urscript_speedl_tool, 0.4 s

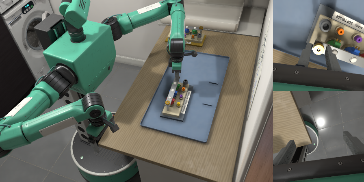R -237 915 624, 0 100 0, -50 0 -87, 110. L 104 1053 1100, 0 100 0, -14 0 -99, 32. Base. Camera 1161, -8 72 69, 99 12 0

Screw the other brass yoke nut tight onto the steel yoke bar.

speedl(in_tool([0.000, 0.000, 0.000, 0.00, 0.00, 0.00]), a=5) # right
rq_move(0) # right
speedl(in_tool([-0.002, -0.001, -0.001, 0.00, 0.00, -2.12]), a=5) # left
rq_move(182) # left
set_base([0.000, 0.000, 0.000])
